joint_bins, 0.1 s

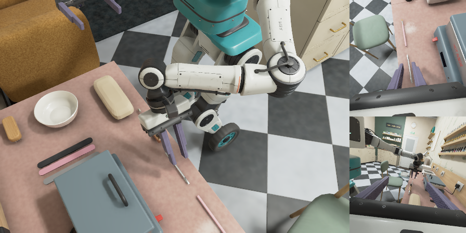R joints 34 28 -19 92 -63 82 -67, 451 -44 232, -14 98 -11, 99 14 6, 128. L joints 69 57 -73 98 -124 106 124, 474 438 75, 2 46 -89, 100 -2 1, 28. Torso joints 303. Camera 682 723 791, -32 -47 -83, -83 56 0

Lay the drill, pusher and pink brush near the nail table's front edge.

128 128 128 128 128 128 128 255 129 137 131 150 132 133 127 135 128
